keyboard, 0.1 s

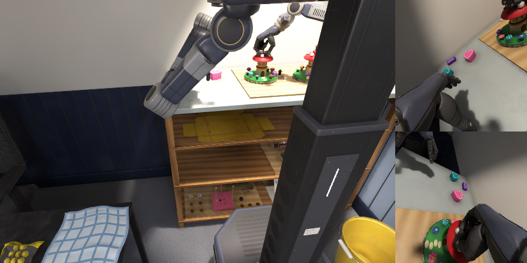R 307 306 1119, -1 100 1, -90 -1 43, 0, tips 17 38 106, 19 52 107, 6 44 74, -10 40 66, -21 39 60. L 25 328 947, 0 100 0, 11 0 -99, 96, tips 15 12 123, 21 -106 124, 4 -106 125, -13 -107 122, -28 -104 102. Base. Camera 1303, -2 55 83, 100 3 0

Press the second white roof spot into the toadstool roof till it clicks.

R> r5 w1 z3 thumb 0 -8 1 index -1 9 0
